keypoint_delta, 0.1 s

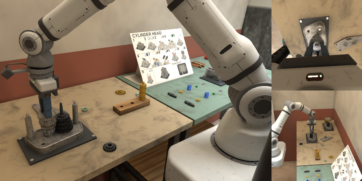R -263 376 618, 0 100 0, -63 0 78, 26. Base. Camera 496, 2 42 91, 100 -6 0

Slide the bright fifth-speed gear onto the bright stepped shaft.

R501507499493501509506501493
